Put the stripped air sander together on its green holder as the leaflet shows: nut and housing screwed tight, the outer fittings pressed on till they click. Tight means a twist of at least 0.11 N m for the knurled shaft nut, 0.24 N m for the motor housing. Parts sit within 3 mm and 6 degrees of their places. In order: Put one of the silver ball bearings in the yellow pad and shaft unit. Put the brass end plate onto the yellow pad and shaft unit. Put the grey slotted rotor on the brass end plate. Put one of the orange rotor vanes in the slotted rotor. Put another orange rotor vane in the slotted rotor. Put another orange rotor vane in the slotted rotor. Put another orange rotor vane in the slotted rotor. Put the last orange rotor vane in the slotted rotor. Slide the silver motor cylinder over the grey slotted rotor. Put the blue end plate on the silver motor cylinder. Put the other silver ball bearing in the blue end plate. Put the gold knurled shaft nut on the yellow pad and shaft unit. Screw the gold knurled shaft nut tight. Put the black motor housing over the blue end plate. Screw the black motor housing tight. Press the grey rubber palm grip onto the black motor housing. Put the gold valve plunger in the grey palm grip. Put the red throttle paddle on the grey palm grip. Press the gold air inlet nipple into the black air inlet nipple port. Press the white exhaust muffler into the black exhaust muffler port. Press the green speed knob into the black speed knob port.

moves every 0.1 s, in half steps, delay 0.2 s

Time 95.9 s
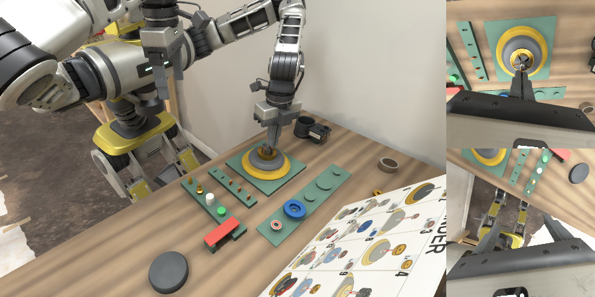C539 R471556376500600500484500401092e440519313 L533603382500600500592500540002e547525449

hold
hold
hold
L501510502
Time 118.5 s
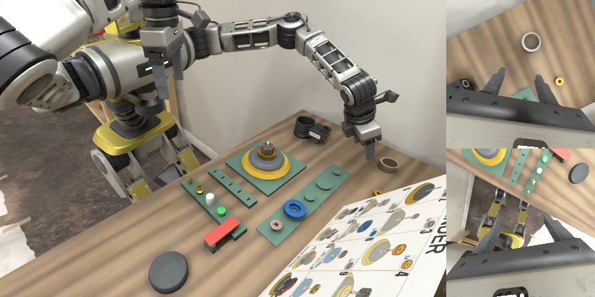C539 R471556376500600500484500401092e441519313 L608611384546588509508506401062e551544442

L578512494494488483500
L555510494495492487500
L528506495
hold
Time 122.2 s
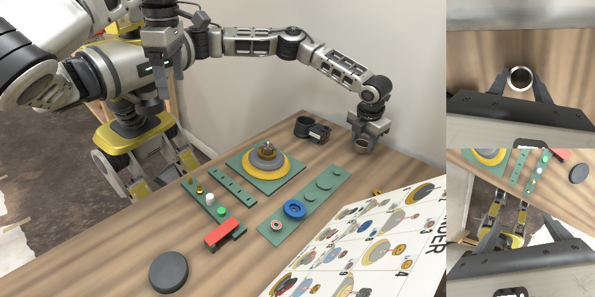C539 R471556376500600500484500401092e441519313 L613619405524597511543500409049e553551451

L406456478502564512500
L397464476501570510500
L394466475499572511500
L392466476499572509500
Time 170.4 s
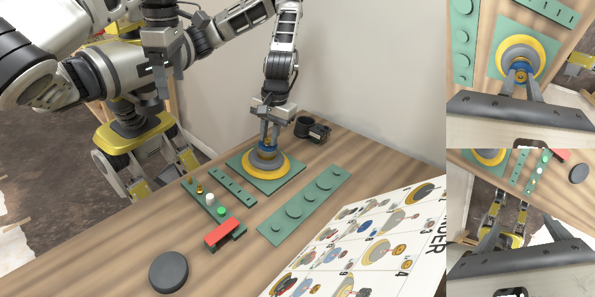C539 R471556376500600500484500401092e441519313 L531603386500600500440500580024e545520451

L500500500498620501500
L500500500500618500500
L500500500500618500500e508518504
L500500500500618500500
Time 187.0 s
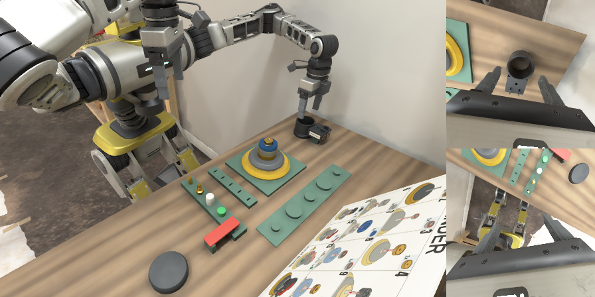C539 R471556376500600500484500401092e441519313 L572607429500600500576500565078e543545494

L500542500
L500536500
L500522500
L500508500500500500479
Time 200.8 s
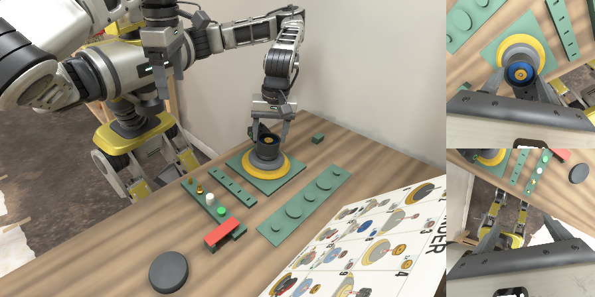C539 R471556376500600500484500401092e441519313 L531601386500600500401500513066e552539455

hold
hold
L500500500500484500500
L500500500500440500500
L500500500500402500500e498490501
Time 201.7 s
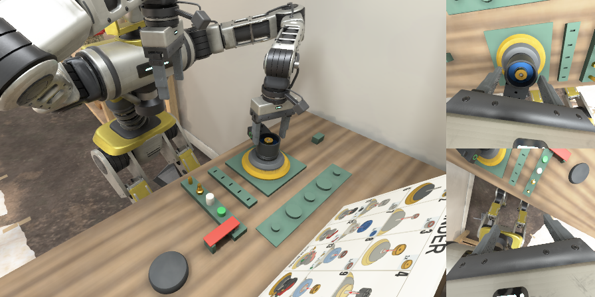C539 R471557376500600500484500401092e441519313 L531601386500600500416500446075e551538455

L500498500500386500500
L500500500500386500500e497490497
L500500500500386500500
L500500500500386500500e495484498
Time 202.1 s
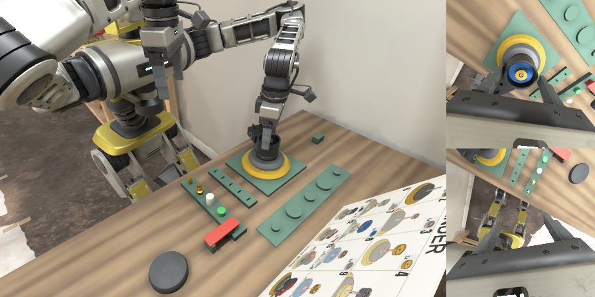C539 R471557376500600500484500401092e441519313 L532601386500600500484500401075e551536455

L500500500500386500500
L500498500500386500500
L500500500500386500500e496488495
L500500500500386500500
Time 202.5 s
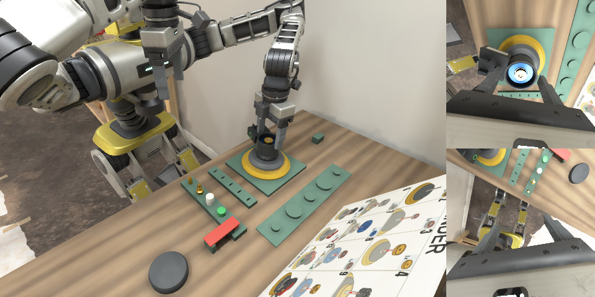C539 R471557376500600500484500401092e441519313 L532601386500600500563500422075e550533455

L500500500500386500500e495484498
L500500500500388500500
L500500500500386500500
L500500500500386500500e495484498
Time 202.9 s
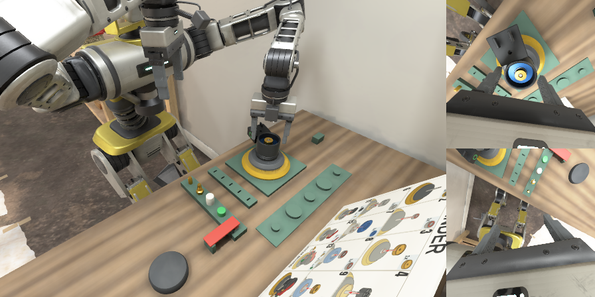C539 R471557376500600500484500401092e441519313 L532601386500600500600500495075e549530454

L500500500500386500500
L500500500500386500500e492480496
L500500500500386500500
L500498500500398500500
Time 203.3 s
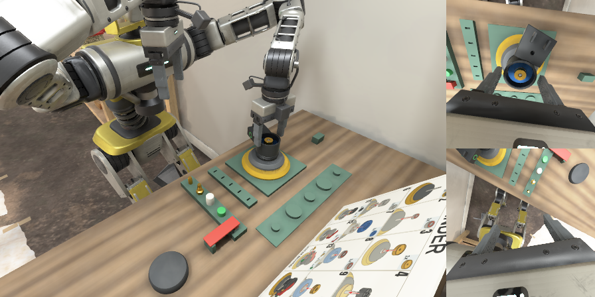C539 R471556376500600500484500401092e441519313 L531601386500600500570500571075e548527454

L500500500498424501500
L500500500498454501500e496490499
L500500500500480500500
L500500500500494500487
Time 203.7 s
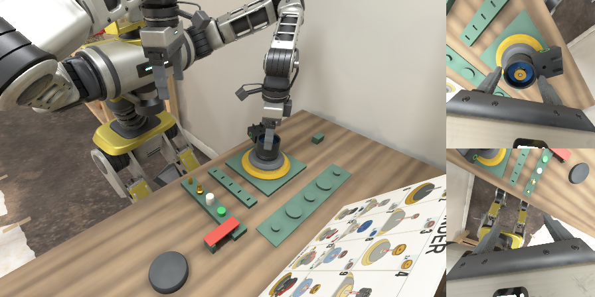C539 R471557376500600500484500401092e441519313 L532601386500600500512500599075e547524453

L500500500
hold
hold
L500500500500518500494
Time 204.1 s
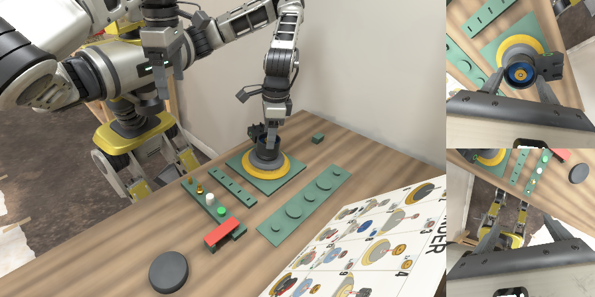C539 R471557376500600500484500401092e441519313 L531601386500600500507500600066e547524453

L501500502500562500500
L501500502500600500500
L501500502500616500500e505514502
L500500500500618500500
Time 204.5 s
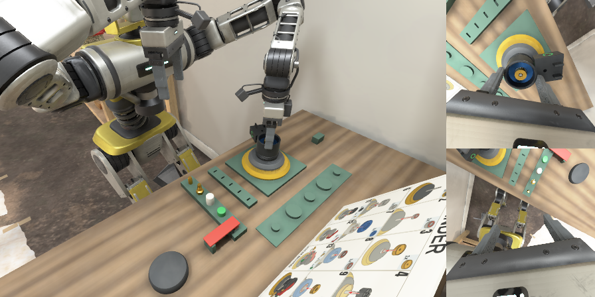C539 R471557376500600500484500401092e441519313 L531601386500600500536500593067e548526454

L500500500500616500500
L501500502500616500500e505514502
L501500502500618500500
L501500502500618500500
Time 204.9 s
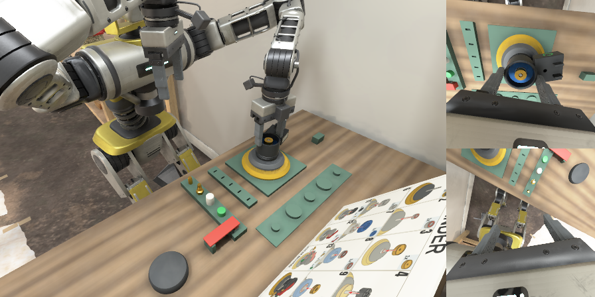C539 R471557376500600500484500401092e441519313 L531601386500600500594500534067e549529454

L500500500500616500500e503510503
L500500500500616500500
L500500500500616500500
L501500502500618500500e504514501
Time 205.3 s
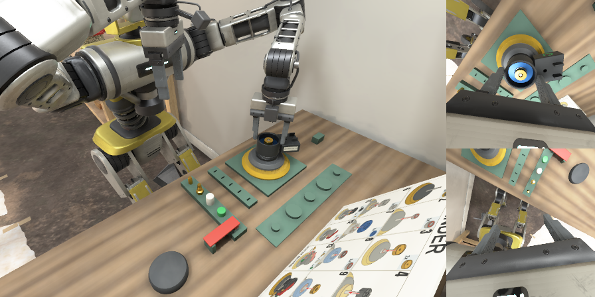C539 R471557376500600500484500401092e441519313 L531601386500600500587500450067e550532455

L501500502500618500500
L501500502500616500500e503510501
L500500500500616500500
L500500500500616500500e503510501
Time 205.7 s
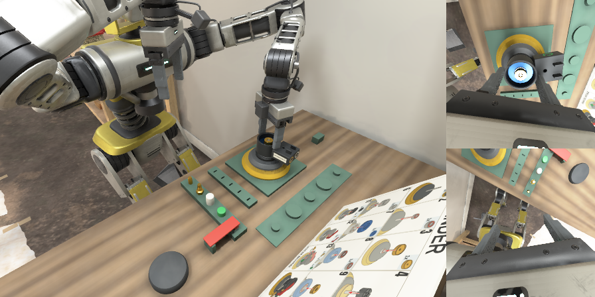C539 R471556376500600500484500401092e441519313 L531601386500600500529500404067e551535455

L501500502500618500500
L501500502500606500500e501504502
L501500502500578500500
L500500500500548500500
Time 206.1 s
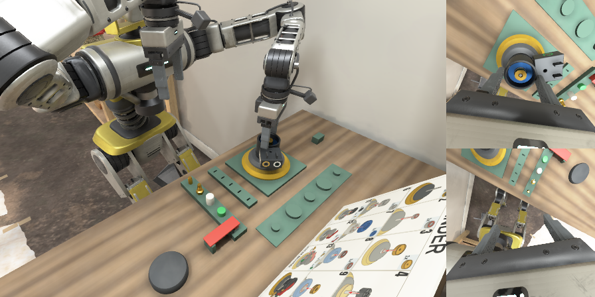C539 R471557376500600500484500401092e441519313 L531602386500600500438500421067e551537455

hold
L500500500500506500500
hold
hold
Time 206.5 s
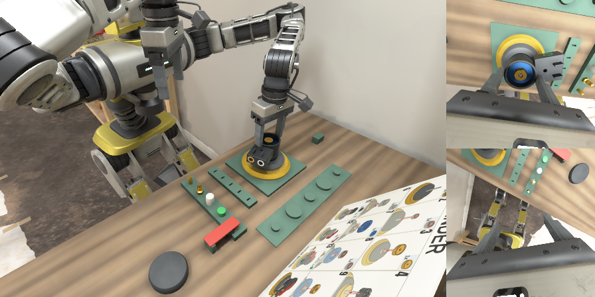C539 R471556376500600500484500401092e441519313 L531602386500600500418500443067e551538455

L501500502500534500500
L501500502500564500500
L501500502500556500500
L500500500500532500500e500498500
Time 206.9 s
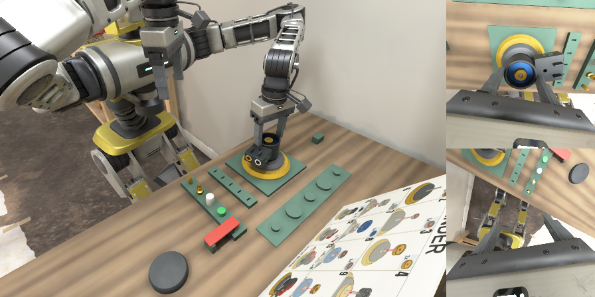C539 R471557376500600500484500401092e441519313 L531602386500600500410500456067e552538455

hold
hold
hold
L501500502500508500500
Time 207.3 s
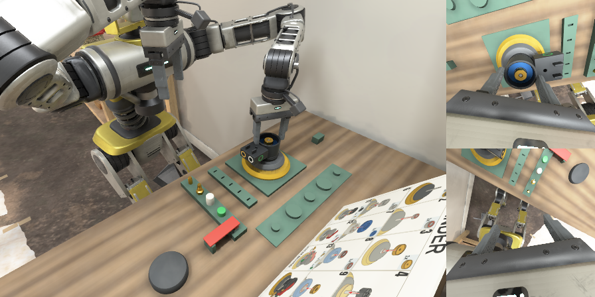C539 R471557376500600500484500401092e441519313 L531602386500600500403500474067e552539455

L501500502500512500500
hold
L500500500
hold
hold
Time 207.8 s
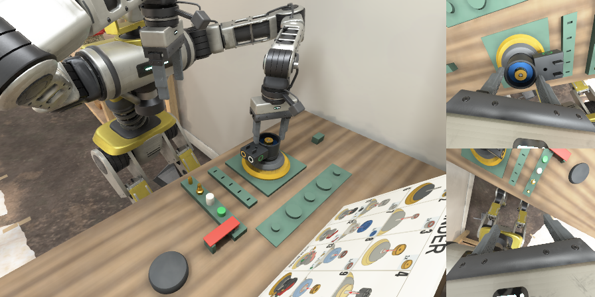C539 R471557376500600500484500401092e441519313 L531602386500600500403500478066e552539455

R499518479500508500500 L500500500500504500510
R500536456500516500500 L500496500500504500509
R501554434500526500500 L503474501500502500500
R501562423500530500500 L509454507500494500500
R499568418500532500500 L528460520500466500500
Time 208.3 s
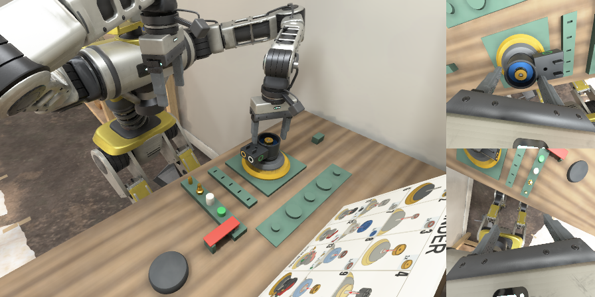C539 R471562370500600500477500403092e435525307 L531601386500600500402500479075e551538455

R498568416498532501500e431550467 L547480532500438500460e499490545
R500568415498534501500 L561492540500426500460e496496550
R499566418500534500500 L564494544500424500478e495498553
R498568416500532500500 L564496544500422500500
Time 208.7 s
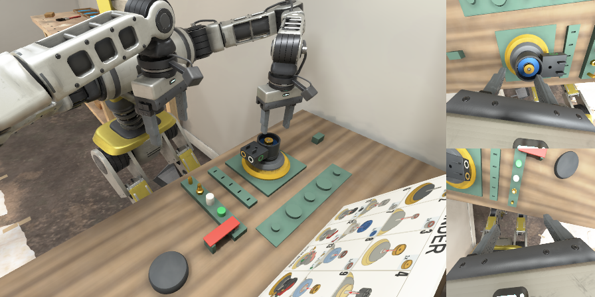C539 R471574354500600500457500410092e425534301 L537594390500600500410500456045e551536461

R500568415497532499500 L564496544500422500500
R501568417497532499500 L564496545500422500500
R501568417500532500500 L564496545500422500500
R500568415500534500500 L564496544500422500500e492502532
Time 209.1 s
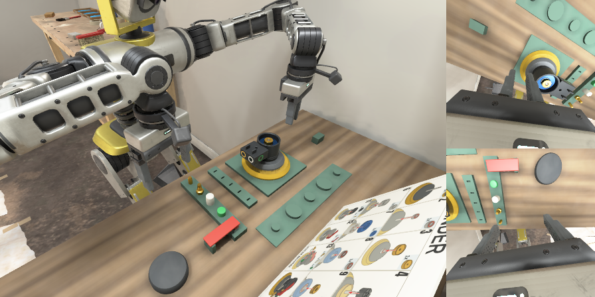C539 R471591334500600500434500425092e408546297 L552593401500600500455500411023e549537474

R500568415498534501500 L562496544502424499500e491496529
R500564420497532499500 L559496543502426499500
R500560426499528498500 L556498540500430500500
R501548441499522498500 L545498531500446500500
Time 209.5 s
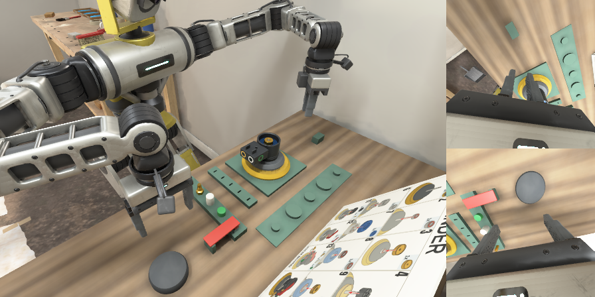C539 R471606316499600500418500443092e401553297 L566592410500600500510500401023e548538481

R501532460500516500500 L531498521500464500500
R500516481498508501500 L516498509502480499500
hold
R502500499 L500500500
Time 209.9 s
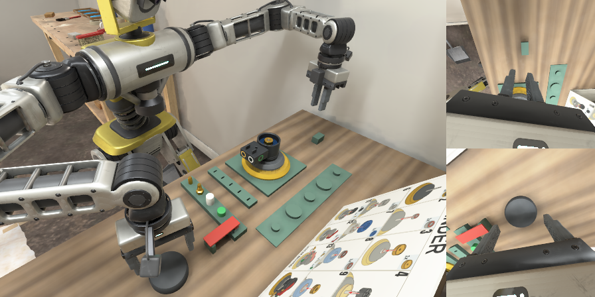C539 R471615305500600501410500456092e399555297 L574592416500600500545500411023e547539483

hold
R500500500
R502514499
R502528499
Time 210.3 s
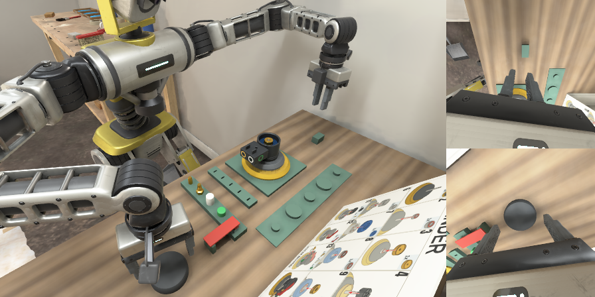C539 R471615305500600500410499456092e399555297 L574592416500600500546500411023e547539483

R502536499
R500536500
R499530498
R500524500
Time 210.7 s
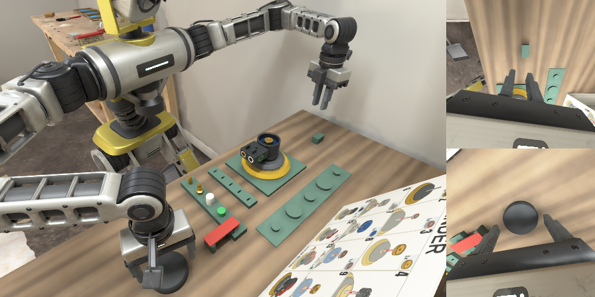C539 R471621305500600500410499456092e400558297 L574592416500600500546500411023e547539483

R500516500
R500508500
hold
hold
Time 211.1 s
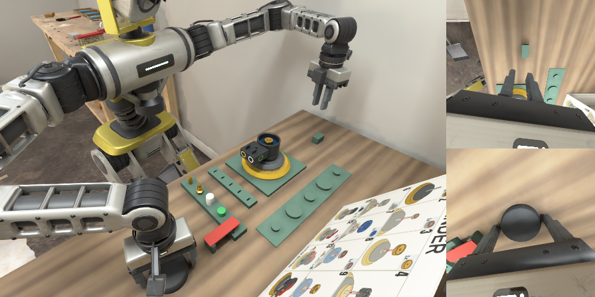C539 R471625305500600500410499456092e400559297 L574592416500600500546500411023e547539483

R500500500502500499479
Re502490499
R500500500
hold
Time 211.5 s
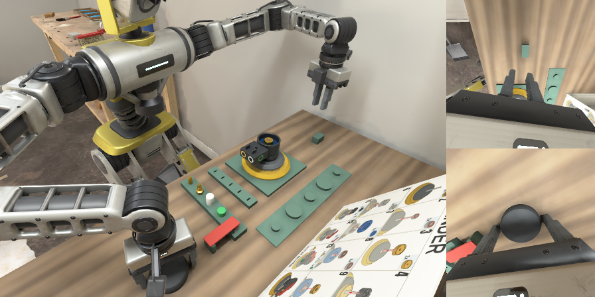C539 R471626305500600501410500456077e400558297 L574591416500600500546500411023e547539483

R504488505
R508464510499498498500
R520446527497492499496
R537440551500484500500
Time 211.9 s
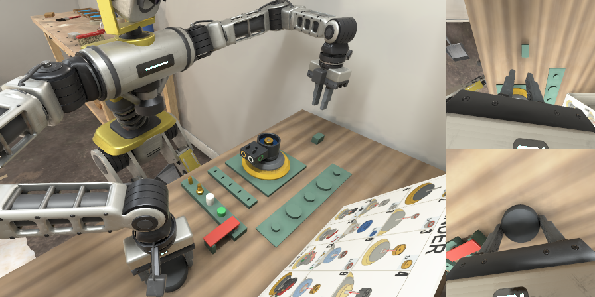C539 R471624305500600500410500456074e401557297 L574592416500600500546500411023e547539483

R550440565501480502500
R554440570501478502500
R554442570500478500500
R553444573500478500500
